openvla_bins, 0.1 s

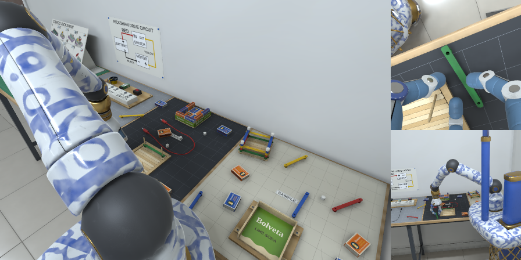R -300 77 842, 0 80 60, -1 -60 80, 30, tips 0 -23 147, 19 12 146, -20 12 147. Base. Camera 614, 0 -79 -61

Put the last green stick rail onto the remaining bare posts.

129 128 130 128 128 128 54 128 128 128 128 128 128 128 128 128 128 128 128
